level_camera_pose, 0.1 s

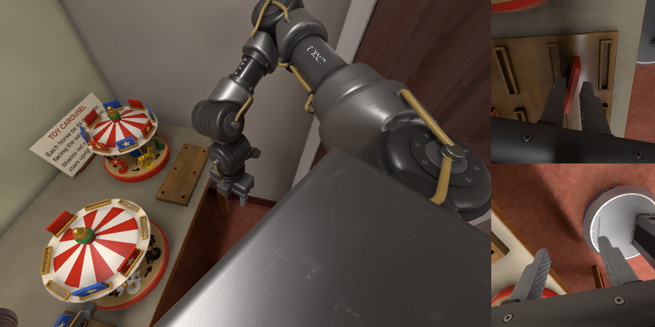R -36 577 314, 0 100 0, 84 0 -54, 57. L -370 710 -47, 0 100 0, 86 0 -50, 18. Base. Camera 759, 0 80 60, 100 0 0
R491644328500600500584500446057 L408677238500600500586500450018 B500500500

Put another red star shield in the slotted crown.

L407679238500600500586500450018
